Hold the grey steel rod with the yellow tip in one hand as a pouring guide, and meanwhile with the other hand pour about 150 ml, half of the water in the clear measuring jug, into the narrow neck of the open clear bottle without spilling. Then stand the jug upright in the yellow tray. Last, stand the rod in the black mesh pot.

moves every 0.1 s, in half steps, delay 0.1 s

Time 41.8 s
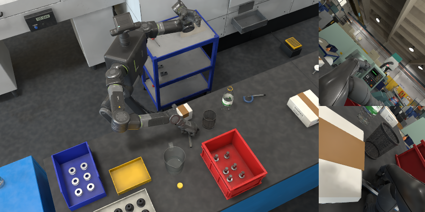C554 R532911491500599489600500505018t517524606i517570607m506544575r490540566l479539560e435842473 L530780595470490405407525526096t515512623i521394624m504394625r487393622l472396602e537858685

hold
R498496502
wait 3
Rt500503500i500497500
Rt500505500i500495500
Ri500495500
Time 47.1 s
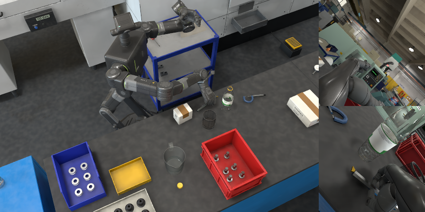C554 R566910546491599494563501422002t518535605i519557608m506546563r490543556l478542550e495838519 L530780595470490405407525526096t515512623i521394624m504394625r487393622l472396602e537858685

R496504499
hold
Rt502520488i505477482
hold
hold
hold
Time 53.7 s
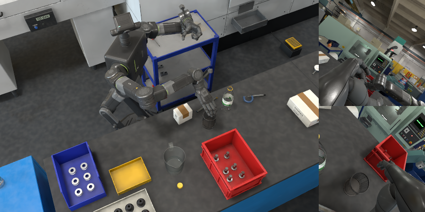C554 R554866510496600504558505419096t515464606i521629607m504630608r487631604l469625584e471819494 L535804583462517409413526541037t516492621i516426608m506456575r490460566l479461560e535865686

R456474386512506488500 L515588454527510489500t501490489i501503500
R449474389515504486500 L515590452528510489500t501493497i500501500
R445476390515504484500 L515590452529510487500t500496499i501507498m500500499r500500499l500500499
R441478391513506484500 L515590452529510487500t500501499i500501500r500500499
R436482395513506482500 L515588452527508487500t500498499r500500501
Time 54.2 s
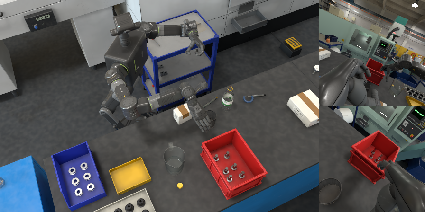C554 R543860483507598516556509418096t515464606i521629607m504630608r487631604l469625584e451822480 L539827572457541419419523554020t516479607i517431607m506456574r490460566l479461560e536869682

R429488399514506480500 L515588450527508489500t500495498i500504499r500500499
R424494403517506477500 L514588448527508489500t500500499i500499500m500500501r500500501
R420498406515506474500 L514588448527508487500t501499500
R417500408515506472500 L514586448527508487500
R414508413516506470500 L516586448527508487500
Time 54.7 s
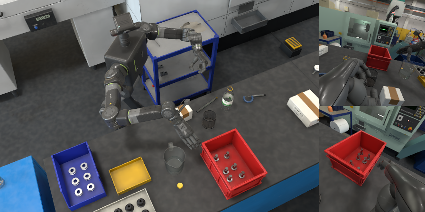C554 R527858459526592527554510416096t515464606i521629607m504630608r487631604l469625584e427831473 L543850559457562434426518565019t517477606i517430607m506456574r490460566l479461559e537871673

R413516419516508466500 L516586448527506487500
R412526427515510464500 L516586448527506487500
R411532433513510462500 L514588448527508487500
R415540444513510462500 L514588448525508486500
R421544453513510462500 L514588448525508486500
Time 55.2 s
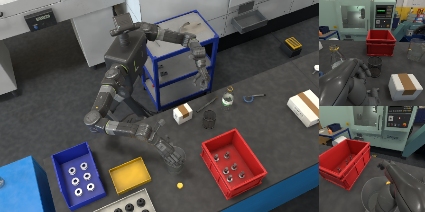C554 R507864439553577536550505414096t515464606i521629607m504630608r487631604l469625584e400842474 L547873546460579454432509573019t517476606i517429607m506456575r490460566l479461559e539871659

R432548463513512464500 L515584450525506486500e498492435
R439546468510512465500e438526529 L515578454523506488500e495492436
R451538479507510473500 L511562463518504491500e496490446
R466524486506508481500 L507544475513504494500e493496458
R483512495504504491500 L504520489507502495500
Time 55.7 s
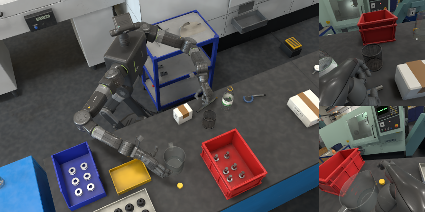C554 R493874430575556536543500410096t515464606i521629607m504630608r487631604l469625584e383849481 L550892535466590472437500578019t517476606i517429607m506456575r490460566l479461559e538871645

hold
hold
hold
hold
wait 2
R501496506 L497496504
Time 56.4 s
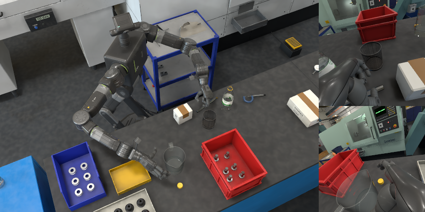C554 R492875430577553536542500409096t515464606i521629607m504630608r487631604l469625584e381849482 L550894534467591474438500578019t517476606i517429607m506456575r490460566l479461559e537870642

R501496508
L499496504
hold
hold
hold
R507502507 L500504502
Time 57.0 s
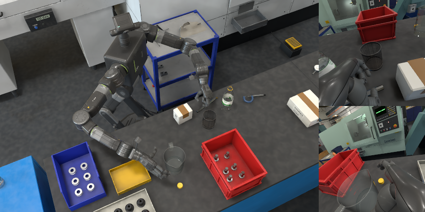C554 R492875430577553536542500409096t515464606i521629607m504630608r487631604l469625584e381849482 L550894534467591474438500578019t517476606i517429607m506456575r490460566l479461559e537870642

R514508511 L499514504
R527516517 L501530504
R537522519 L503538505
R543526522 L502542502
R543526522 L502540502
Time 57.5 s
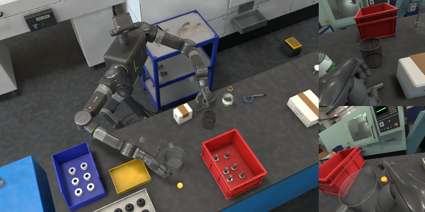C554 R498879433577553536542501409096t515464606i521629607m504630608r487631604l469625584e384848480 L551900534467591474438500578019t517476606i517429607m506456575r490460566l479461559e537873643

R537522521 L500536502
R529516518 L499530504
R520510514 L497522504
R512506510 L497514504
hold
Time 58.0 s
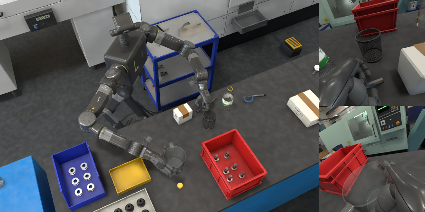C554 R505884436577553536542500409096t515464606i521629607m504630608r487631604l469625584e389847478 L551908534467591474438500578019t517476606i517429607m506456575r490460566l479461559e535877643

R503500507 L500500502
Ri501501500
hold
R501498504
Ri500499500
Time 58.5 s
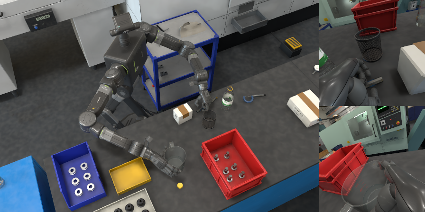C554 R506885436577553536542500409096t515464606i522631607m504630608r487631604l469625584e390847477 L551909534467591474438500578019t517476606i517429607m506456575r490460566l479461559e535878643

Rt501500500
Ri499499500 L500500502
L500504502
L500506502
L499508504
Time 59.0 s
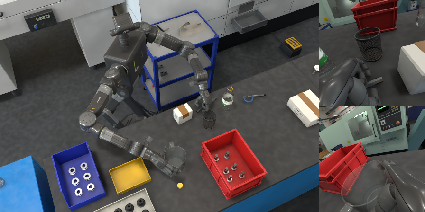C554 R506885436577553536542500409096t516464606i521630607m504630608r487631604l469625584e390847477 L551909534467591474438500578019t517476606i517429607m506456575r490460566l479461559e535878643

L499508504
Rt499500500i500500501 L499508504
Rt499500499 L500498502
hold
hold
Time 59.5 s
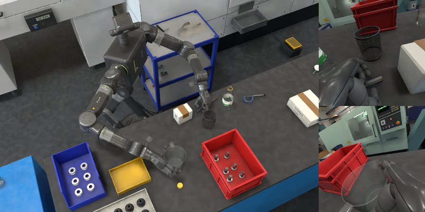C554 R505885436577553536542500409096t515463606i521630607m504630608r487631604l469625584e390847477 L551910534467591474438500578019t517476606i517429607m506456575r490460566l479461559e534878643

Rt500500501i500499500
R499496504 L499498504
Lr500500499
Rt500504503m500496503r500496504l501496505 Lt500496500i500504500
Rt500505504m500495504r500495505l502495506 Lt500495500i500505500r500499500
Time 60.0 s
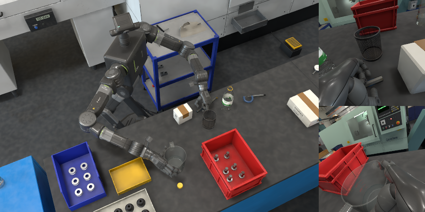C554 R506885436577553536542500409096t515464607i521629607m504630608r487631604l470624584e390847477 L551910534467591474438500578018t517476606i517429607m506456575r490460566l479461559e534878643

Rt500504504m500495504r500495504 Lr500500501l500500501
Rt500503503m500496504r500494504l501495505 Li500505500
Rt500502502m500496504r500494504l501495505 Lt500499500i500505500
Rt501503502m500495504l501495504 Lt500499500i500505500
Rt500503502m500495504r500496503l500495504 Lt500497500i500505500
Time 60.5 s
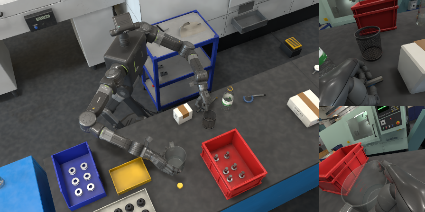C554 R505885436577553536542500409096t515469612i521629607m504622615r487621612l472616593e390847477 L551910534467591474438500578009t517471606i518437608m506456575r490460566l479461560e534878643

Rt500503502m500495504r500496503l500496504 Lt500497500i500505500
Rm500499500r500496503l500496504 Lt500496500i500499500
Rt500502502m500500499r500496503l500495504 Lt500497500i500498500
Rt500503502r500496503
Rt500504503r500496503l500494504 Lt501498498i501506498m500500499r500500499l500500499
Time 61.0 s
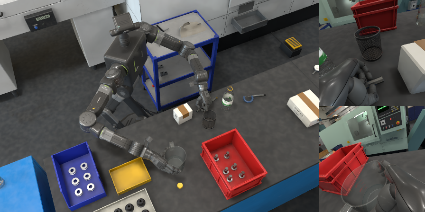C554 R506885436577553536542500409096t515474615i521629607m504620617r487615617l472608600e390847477 L551910534467591474438500578004t517467607i518439608m506456575r490460567l479461560e534878643

Rt500504502r501500500l500494504 Lm500500498r500500498l500500498
Rt500504502r500500499 Lm500500497r500500497
Rl500497502 Lt500496498i500505498l501500498
Rt501502501l500497501 Li501505498m500500498r500499498
Rt501508503i500496503m500497501r500505497l500514490 Lt500495498i501506497m500500498r500499498l500500498
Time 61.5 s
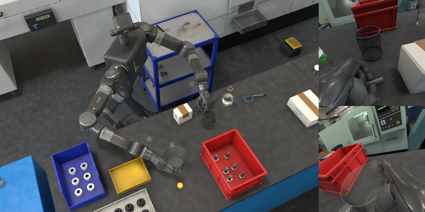C554 R505885436577553536542500409096t514479618i521629607m504620617r487615617l472601604e390847477 L551910534467591474438500578003t518467606i518441608m506456572r490460564l479461557e534878643

Rt501523506i500489506m500492502l500517488 Lt500494498i501507497m500500498
Rt502538506i499483508m500487503r500503498 Lt500493497i501508496r500500498
Rt502535504i499485507m500485504r500497501 Lt501493497m500500499
Rt502532503i500485507m500483504r500494502l500501499 Lt501492496i502509495m500500499l501499499
Rm500482504 Li502510495m500500499r500499499
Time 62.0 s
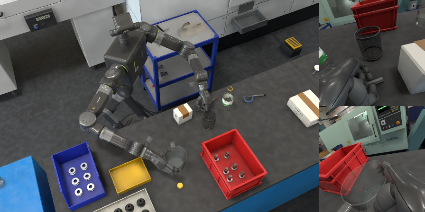C554 R505885436577553536542500409096t515491622i520623611m504619617r487617615l472615594e390847477 L551910534467591474438500578003t518467606i518441608m506456569r490459561l478460556e534878643

Ri500484507r500497501 Lt501491496m500500499
Rt502532503 Lt501490495i502511494
hold
Lt501489494i502512493
R499490504 L499492504t501488494m500500499l500500499
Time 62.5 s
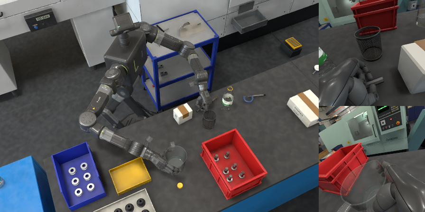C554 R506885436577553536542500409096t516491622i521623611m504619618r487615616l473614595e390847477 L551910534467591474438500578003t518467606i519441608m506456568r490458560l479460555e534878643

R499478504 L501484504i503513493
R501460506t500531502m500482504r500498501l499501499 L505468507
R502442511 L506452509t501485492i502514491r499500499
R507436526502496500500 L510442512
R514436543506494503500 L511438516t503484491i499515490m500500499
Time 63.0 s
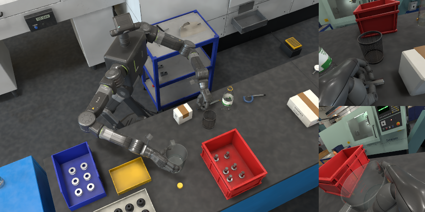C554 R506878437577553536542501409096t513490622i520622612m503618618r487614616l472613596e389847478 L552904535467591474438500578003t515467607i519442609m506456567r490459560l479460554e535876644

R525448564509490506500t503533503i500487506r501498501 L515436517t505483490i504516490
R534458580511488506500 L519440520t503484491i503515491r500499499l500500499
R539466588513488506500 L521442520
R535468584513488505500 L517444517t500502503i499499503m500500508r500501507l501501506
R522478555508492503500t504533502i500487505r500497502 L508460512t500499503i499500503
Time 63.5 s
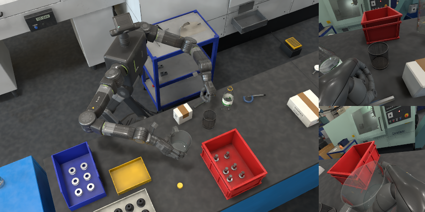C554 R513868454571553547549511414096t513490622i521621612m503618618r487614616l472613596e391845477 L556890539467591474437500578000t517460604i520449605m506456567r490458559l478460554e538870645

R506488523 L501484506t500498502m500500506
Rr500500501 Lt501496498i501503498l500500501
Rr500503499 Lt502491494i502509494m500500497r500500497l500500497
Lt501496497i501505497l501500497
Rt503532503r501503498 Lt500498499i500503499m500500497r500500497
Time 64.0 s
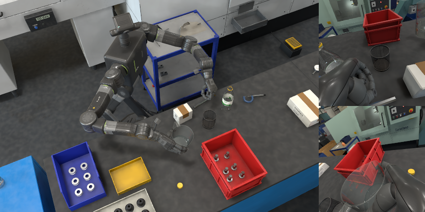C554 R515867458569553550551513415096t514490622i521622612m503618618r487616616l472613596e393845476 L557887539467591474438500578000t517459606i519449607m507456572r490459564l479461558e539867645

L499498506500500498500t500500499i500500499l500500499
Ri499488505r500499500 L495500505503500496500t500506500i499493500m500500501r500500501l500500501
Rr500495502 L491506506506502491500t500513501i498484501m500500502r500500502l500500502
L486512508511504486500t500516502i498482501
Ri500488505m502483504r500498501 L482516509514504480500m500500502r500500502l500500502
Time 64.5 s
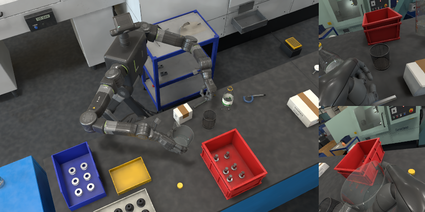C554 R515867458569553550551513415096t514490622i520621612m503618618r488615616l472613596e393845476 L556888540470592476438500579007t517469607i518437608m507456572r490460564l479461558e539867645

Rm502482504r500501500 L480518509517504477500t500506500m500500502
L480520511517504477500t500502499
L480518511517504477500t500500499
Rr500502499 L480518511517504477500
L480520511517504477500
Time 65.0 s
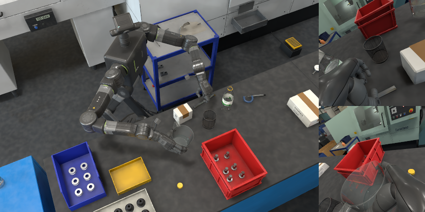C554 R515867458569553550551513415096t514490622i520621612m503618618r487615616l472614595e393845476 L553893542488599490441501581019t517477607i517429608m507456574r490460566l479461560e539865644

L482524511517504477500
Rr500498501 L484526509514504480500
L489532506511502486500
L493536505
Rt504531503r500502499 L495540505503500496500
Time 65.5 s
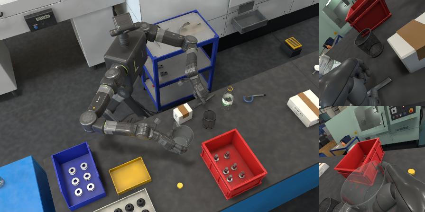C554 R515867458569553550551513415096t514490622i520621612m503618618r487615616l472614595e393845476 L550900544504600502443500582019t517477607i517429608m507456574r490460566l479461560e539865642

L497536504
L499530504
Rt502535502i500485507m501479505r500495502l500498501 L499522504
L499512504
hold
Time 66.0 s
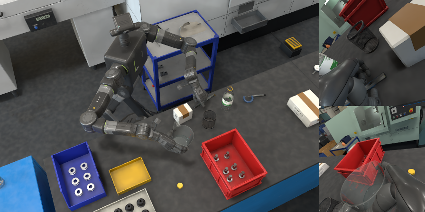C554 R515867458569553550551513415096t514490622i520621612m503617619r487614617l472611597e393845476 L549908544504600503443500582019t517477607i517429608m507456574r490460566l479461560e538869643

Rm501479504r500497501
hold
hold
L498500502
L498502502
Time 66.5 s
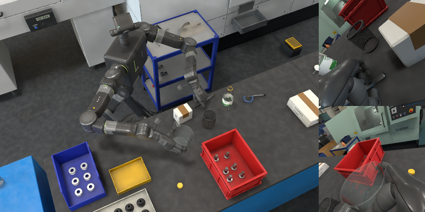C554 R515867458569553550551513415096t514489622i520621613m503617620r487613617l473609599e393845476 L550909544504600503443500582019t517477607i517429608m507456574r490460566l479461560e538870643

L498506502
Ri500487505r500497502 L499506504e500496498
L499508504
Rr500496502 L499508504
Rr500498501 L497508504
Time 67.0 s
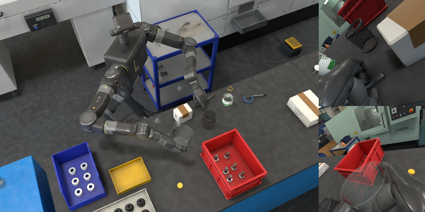C554 R515867458569553550551513415096t514489622i520621613m503617620r487613618l473609599e393845476 L550911544504600503443500582019t517477607i517429608m507456574r490460566l479461560e538869643

Rm502480504r500499500 L497508504
L499508504
L499498504
Rt503535502r500496502 Li500500501
hold
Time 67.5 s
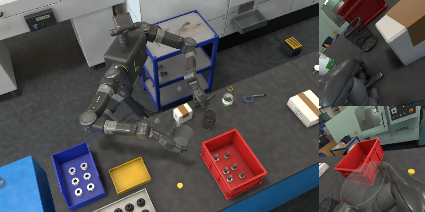C554 R515867458569553550551513415096t514489622i520621613m504617620r487613617l473609599e393845476 L549912544504600503443500582019t517477606i517429607m507456574r490460566l479461560e537870643

hold
Ri500488505r499500500
L497498504i499500500
Lt500499500
Lt500495500i500505500
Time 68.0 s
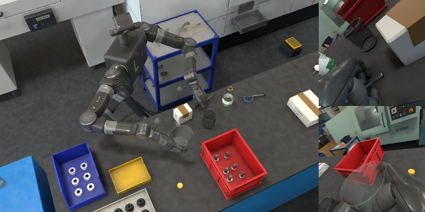C554 R515867458569553550551513415096t515489622i520621613m504617620r486613618l473610599e393845476 L549911544504600503443500582019t517477607i517430608m507456574r490460566l479461560e537870643

Rt502535502m501479504r500498501
Li500505500
Lt500498500i500505500
Rt501535502r501499500 Li500505500
Lt500498500i500505500
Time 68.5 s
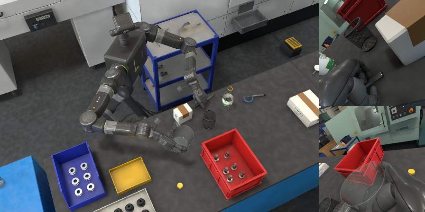C554 R515867458569553550551513415096t515489622i520621613m503617620r487613618l473610599e393845476 L549912544504600503443500582010t517471607i518437608m507456574r490460566l479461560e537870643

Lt500497500i500505500
Rt502534502r500496501 Lt500496500i500499500
Lt501496500
Lt500501499i500501500
Ri499489505r500495502 Lt501492495i502511495m500500498r500500499l500500499
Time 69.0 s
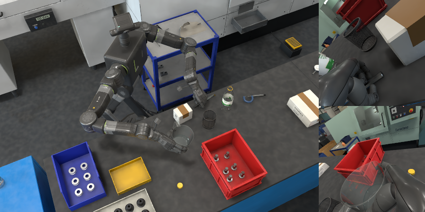C554 R515867458569553550551513415096t514489622i521621613m503617620r487613618l472610598e393845476 L549912544504600503443500582005t517467607i518438608m507456574r490460566l479461560e537870643

Lt502483490i504519489m500500497r500500497l501500497
Lt503478487i505521486m500500497
Rr501497501 Lm500500497r500500497l501499497
Lt503479488i505521486m500500497r500500497
Lm500500497l500500498
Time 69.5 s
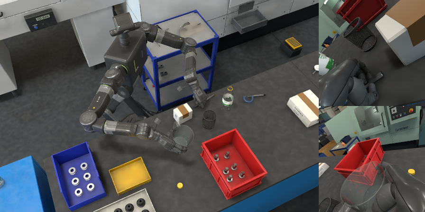C554 R515867458569553550551513415096t514489622i520621613m503617620r487613618l472610598e393845476 L549912544504600503443500582001t518465605i518442607m507456570r490460562l479460556e537870643

Lm500500497r500500497l500500498
hold
Li505522485m500500497r500499497l500499498
L500496502
L501488504
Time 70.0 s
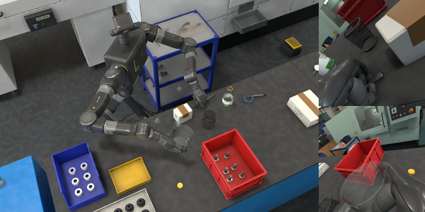C554 R515867458569553550551513415096t514489622i520621613m503617620r487613618l472610598e393845476 L549912544504600503443500582000t518464605i518442608m507456565r490459558l478459553e537870643

L501478504m500499498r500499498l500499498
L505460507
L506446509
R499494506t501534502r501496502 L512432512
R502492513502498500500 L516426515
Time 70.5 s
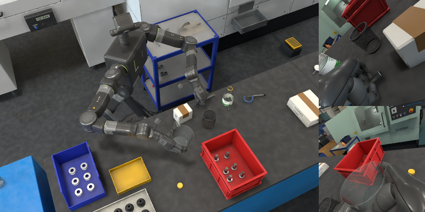C554 R515867458569553550551513415096t514489622i520621613m503617620r487613618l472611598e393845476 L551904545504600503443500582001t518465605i518442608m507455563r490458556l478458551e538867643

R509486528504496503500 L523422520
R518478546508494503500i500489505r501497501 L525416521
R526470566509490506500 L523404518e510444500
R532466579513486506500 L517396515e509438496
R537464586515486507500 L517392515495496503500e507442497
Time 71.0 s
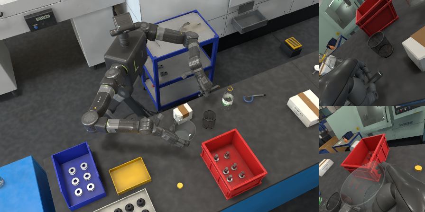C554 R519863468564552556555519419096t514489622i520621613m503617620r487613618l472611598e396844475 L556885549504600503443500582001t518465605i518442608m507455563r490458556l478458551e541858645

R537464586515486507500 L519400516491490506500e504456501
R537464586513486506500 L529412520486484512500e504466511
R537464588513486506500 L536424523481480515500i505522483r499499500
R537466586515486509500t502533502i500490504r500496501e554482492 L542430526477476516500
R537464586515486507500e558472494 L542430526474476518500
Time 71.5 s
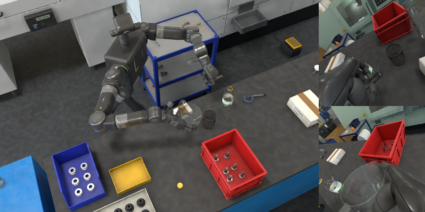C554 R528856489554549569562532429096t513489622i520621613m503617620r487613618l472611598e407841473 L563864552496600492434503575001t518465605i518442608m507455563r490458556l478458551e542848647

R540470583513486506500 L544434526474474518500
R540480579513486506500 L542438526474474518500
R543484575513488506500r500495502 L542434526474474518500
R544488571513488506500 L542434526474476518500
R544490571513488506500 L542434526474476518500
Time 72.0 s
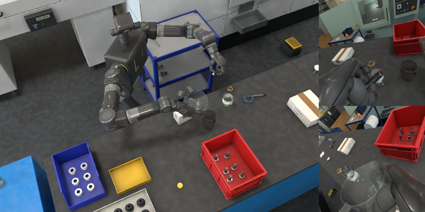C554 R538851508543543579568543440096t513489622i520621613m503617620r487613618l472611598e422836472 L573848557485594468419507558001t518465605i519442608m507455563r490457556l478458551e543845652

R544490571513488506500 L542434526474474518500
R544490571513488506500e571484513 L540434526474474518500
R544490571513488506500 L540434526474474518500
R544490571513488506500 L540436526474474518500
R545490573513488506500 L540434526474474518500
